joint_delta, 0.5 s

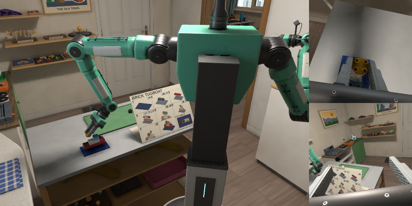R joints 13 32 30 129 -67 84 -26, 429 -289 1396, 34 94 -7, 94 -34 -2, 110. L joints 17 92 -95 110 41 -67 3, 50 670 916, -47 54 -70, 75 66 0, 30. Torso joints 857. Base. Camera -1009 79 1700, 87 16 -46, 18 -98 -1

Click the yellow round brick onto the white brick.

L498489500495502497503490 B500500500
